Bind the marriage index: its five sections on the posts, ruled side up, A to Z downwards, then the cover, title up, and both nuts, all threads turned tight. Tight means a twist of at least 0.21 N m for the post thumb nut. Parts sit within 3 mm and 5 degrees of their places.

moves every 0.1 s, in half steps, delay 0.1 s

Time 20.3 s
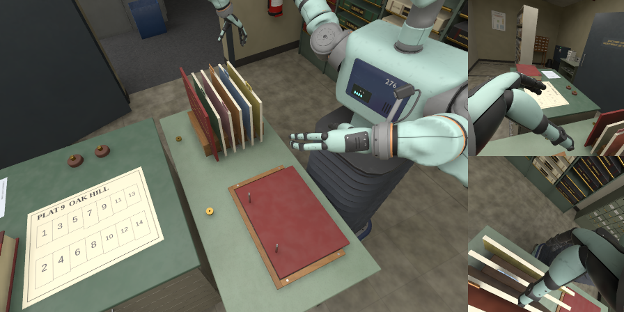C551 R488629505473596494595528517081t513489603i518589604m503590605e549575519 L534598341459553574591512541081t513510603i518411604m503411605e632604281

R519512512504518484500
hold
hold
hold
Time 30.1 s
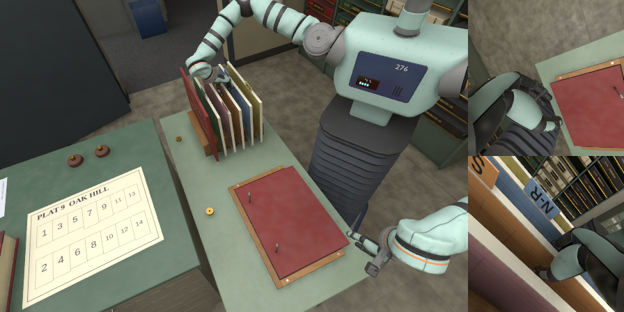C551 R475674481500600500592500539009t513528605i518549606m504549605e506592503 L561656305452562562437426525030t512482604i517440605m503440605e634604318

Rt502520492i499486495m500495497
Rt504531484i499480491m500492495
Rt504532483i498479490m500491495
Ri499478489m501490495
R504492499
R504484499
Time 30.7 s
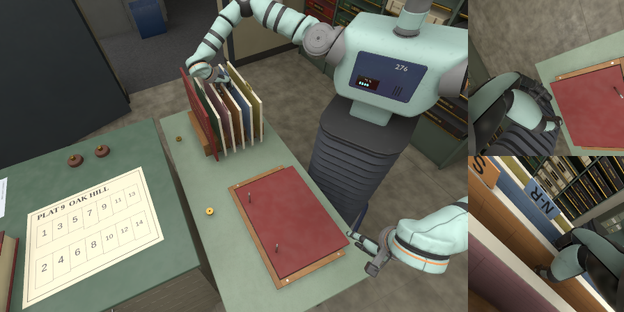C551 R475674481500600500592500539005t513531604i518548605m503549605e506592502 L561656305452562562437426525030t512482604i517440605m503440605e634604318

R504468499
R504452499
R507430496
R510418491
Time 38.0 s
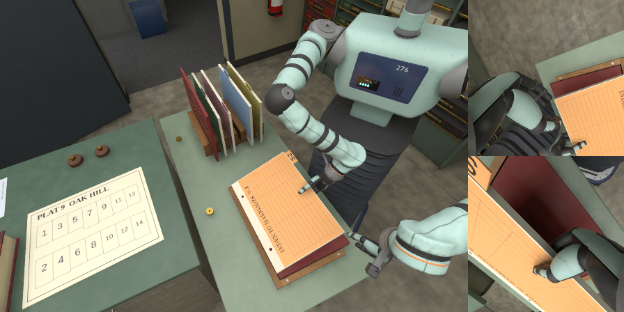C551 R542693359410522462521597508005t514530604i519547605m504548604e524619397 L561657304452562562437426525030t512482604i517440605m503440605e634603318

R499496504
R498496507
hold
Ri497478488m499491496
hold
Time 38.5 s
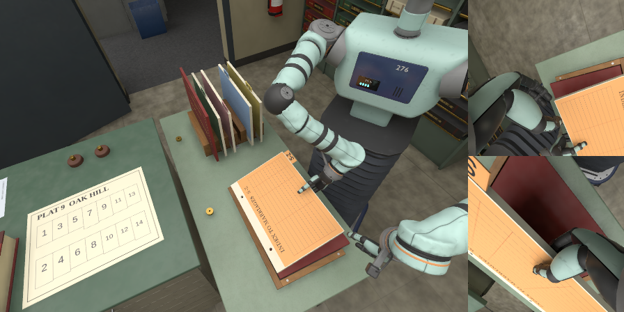C551 R541693359410523462521597508005t514530604i519547605m504548604e524619397 L561657304452562562437426525030t512482604i517440605m503440605e634603318

hold
R503494503500502502500
R505494505m501492497e512490491
R510492508500504502500e512488491
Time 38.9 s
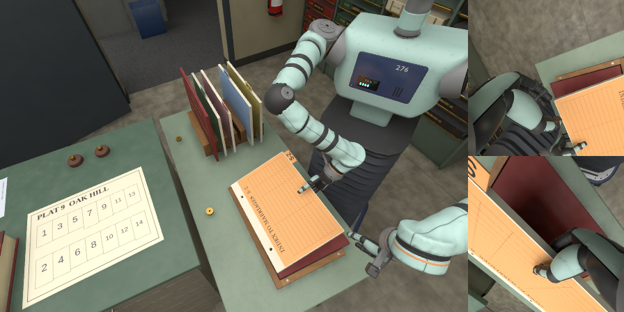C551 R542693360410522463521597509005t513530604i518547605m503548604e524619397 L561657304452562562437426525030t512482604i517440605m503440605e634603318

R512490507e514490490
R514492507500504500500e514488490
R515492509e514488490
R510492508e509490494
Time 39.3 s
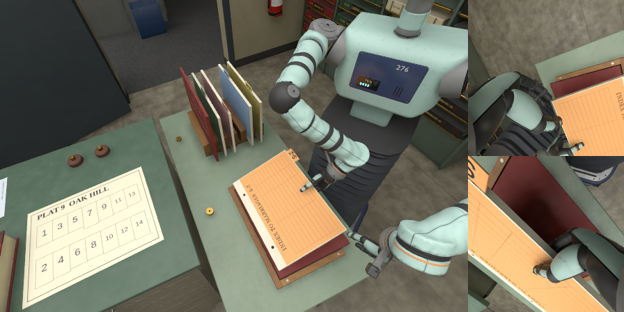C551 R544692361409522466521597508005t513530604i518547605m503548605e527616395 L561657304452562562437426525030t512482604i517440605m503440605e634603318

R505494505e509490494
hold
R503494503
hold
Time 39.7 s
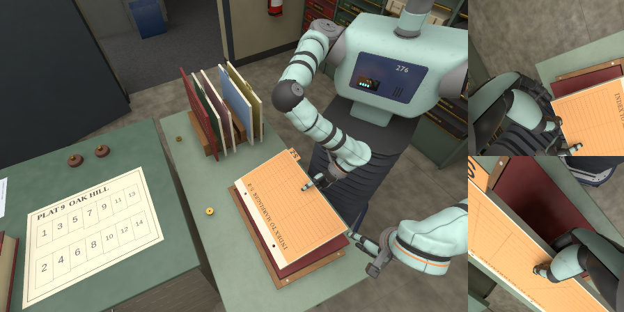C551 R545692361409522466521597508005t513530604i518547605m503548605e529614394 L561657304452562562437426525030t512482604i517440605m503440605e634604318

hold
R505494505
R508494506e513490493
R510492508e515488492
R512492507500502502500e513490493
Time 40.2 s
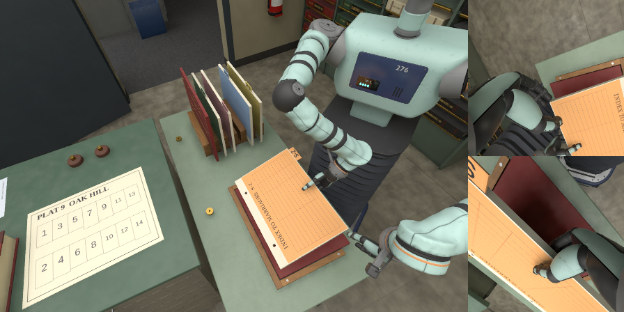C551 R545692361409522466521597508005t513530604i518547605m503548605e530613393 L561657304452562562437426525030t512482604i517440605m503440605e634603318

R512492507e513494493
hold
R505494505500500500500
R505494505
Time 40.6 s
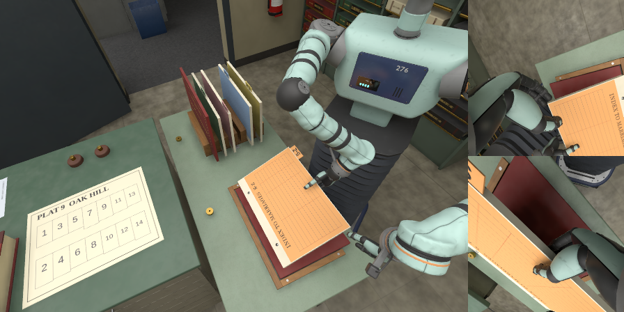C551 R547691362408522466520597509005t513530604i518548605m503548605e532611392 L561657304452562562437426525030t512482604i517440605m503440605e634604318

hold
hold
R507500504499498502500
R508506506497498505500
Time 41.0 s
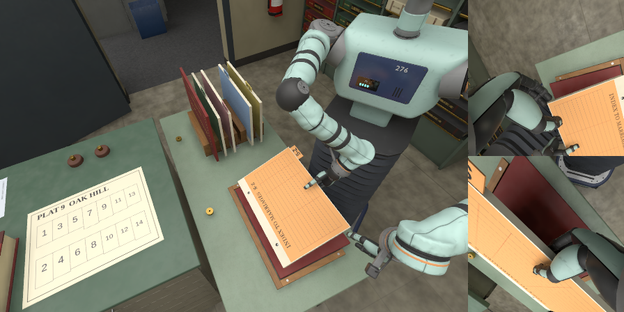C551 R547691362409522466521597509005t513530604i518548605m503548605e532611392 L561657304452562562437426525030t512482604i517440605m503440605e634603318

R510516508496496509500
R512528507495496512500
R512534507494496510500
R510538506494496510500
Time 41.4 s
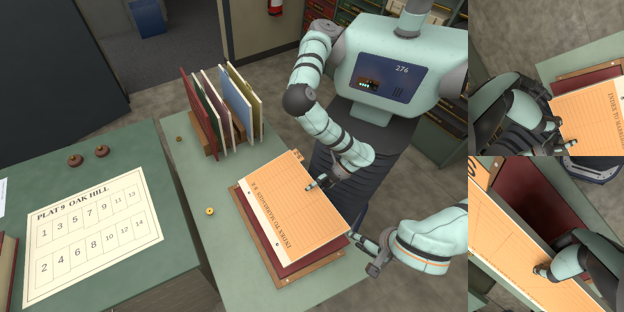C551 R549697363408516463514599506005t513530604i518547605m503548605e536615390 L561657304452562562437426525030t512482604i517440605m503440605e634604318

R505542505
R503542505499500502500
R503540505500500500500i498477487m501491495
R503538505501500496500t503523490i498482492m501493497
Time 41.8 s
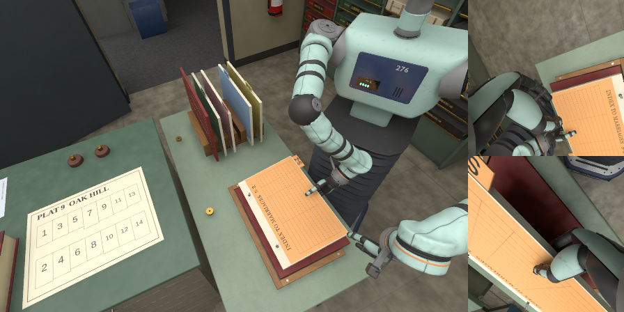C551 R550707363408512462511599505005t513530604i518548605m503549605e541624389 L561657304452562562437426525030t512482604i517440605m503440605e634604318

R508534506502500491500t501508498i499494498m500498499
R510526506503500489500t500499500i501500500m499500500
R514516507506498484500i500501500m499501500
R519510510509498477500t500498499i500500499m500501499
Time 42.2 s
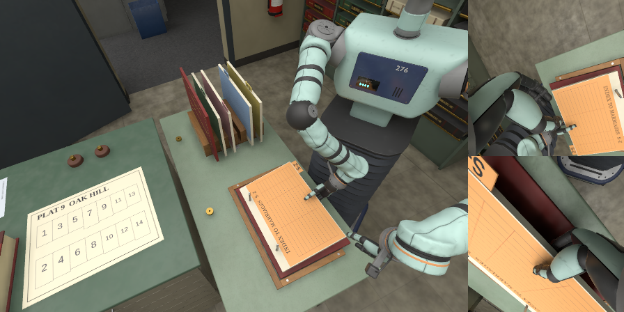C551 R550714364409519463517598507009t513530604i518551606m503551606e540630391 L561657304452562562437426525030t512482604i517440605m503440605e634604318

R517504510510500475500t500497500i500500499m500501499
R517502510510500473500t500494500i500503499m500504499
R517502510510500473500t500493501i499505499m501505499
R517500510511500477500m501504499
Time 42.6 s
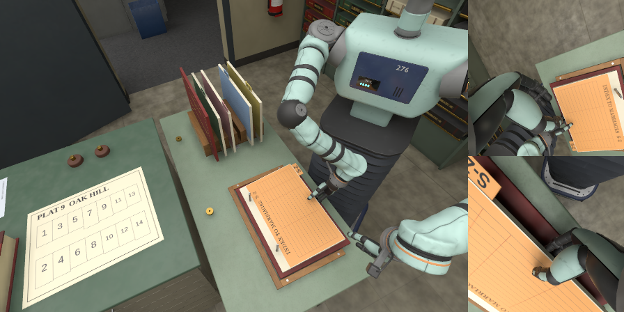C551 R555717365415539465536592515018t513526604i519556606m503556606e534632394 L561657304452562562437426525030t512482604i517440605m503440605e634604318

R519500510509500479500
R519500510507500480500i499498499m501500499
R521498511506500482500m501498499
R519492512506500484500i500497499m500498499
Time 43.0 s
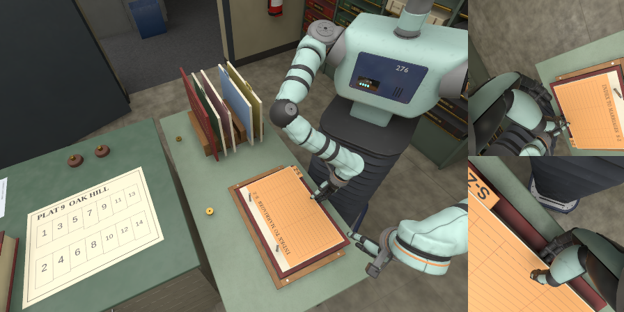C551 R559718367423555468550584521025t513522605i517559605m504560605e528633398 L561657304452562562437426525030t512482604i517440605m503440605e634604318

R517482510506500484500i500499500m499497500
R514472507506500484500
R512464505507500486500
R508460506505500488500
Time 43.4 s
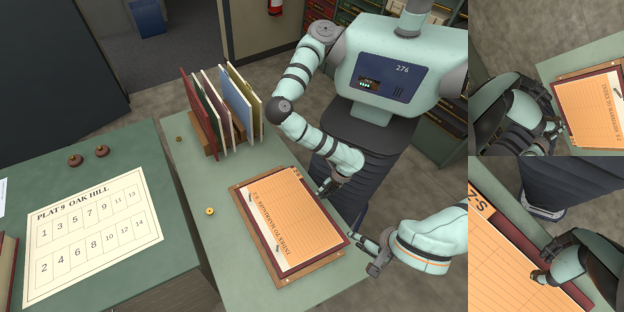C551 R563714369430565471560576525023t513522605i517557605m503557605e525633400 L561657304452562562437426525030t512482604i517440605m503440605e634604318

R503466505504500491500
R500476502502500493500
R500486502
hold
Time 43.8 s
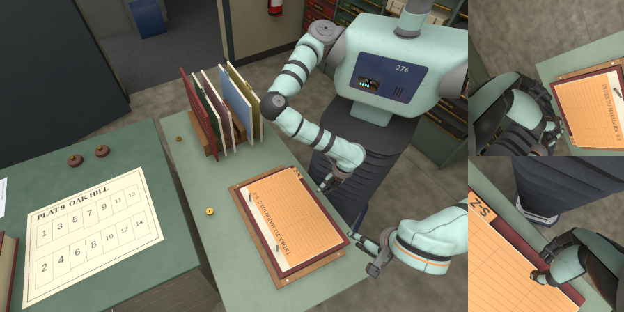C551 R564708369435570473565571527023t513522605i517557605m503557605e521629401 L561657305452562562437426525030t512482604i517440605m503440605e634604318

hold
hold
R494490510500500498500
R486480518501500498500
R474468529503500495500
